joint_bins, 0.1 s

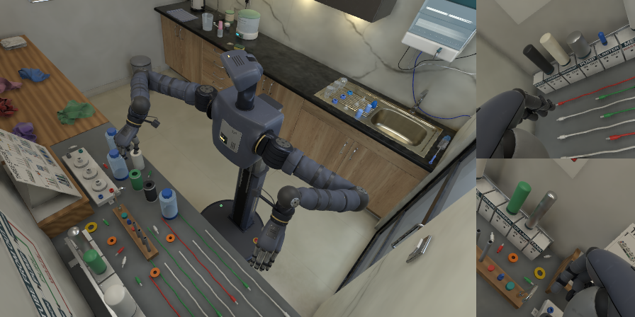R joints 93 65 -77 127 71 -79 53, 477 -222 1213, 0 0 -100, 98 17 0, 15, tips 15 25 124, 15 68 125, 6 43 74, -10 40 66, -21 39 60. L joints 108 107 -86 137 74 -84 49, 360 429 1211, 0 0 -100, -94 -34 0, 96, tips 15 12 123, 21 -106 124, 4 -106 125, -13 -107 122, -28 -104 102. Torso joints 828. Base. Camera 743 583 2079, -52 -43 -74, -72 69 11

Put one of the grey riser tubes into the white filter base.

122 117 124 122 117 130 134 41 128 128 128 128 128 128 128 128 128 128 128 128 128 128 128 128 128 128 128 128 128 128 255 128 128 128 128 128 128 128 128 128 128 128 128 128 128 128 128 128 128 128
